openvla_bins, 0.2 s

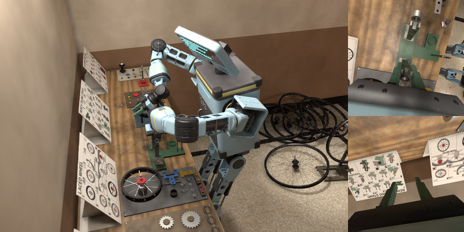R -234 -22 1665, -80 58 16, 24 56 -80, 48. L -99 132 1547, -5 66 75, 97 -14 18, 24. Base. Camera 1166, -1 -82 -58

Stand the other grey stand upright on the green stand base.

128 128 128 128 128 128 111 128 131 130 127 127 126 1 128 128 128
